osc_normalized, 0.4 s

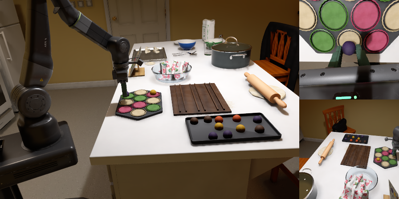R 449 51 63, 0 0 -100, -34 -94 0, 31. Base. Camera 151 -953 503, 35 84 -42, 91 -42 -7

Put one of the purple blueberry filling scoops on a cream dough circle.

[0.000, -0.006, -0.030, 0.000, 0.000, 0.000, 0.45, 0.000, 0.000, 0.000]
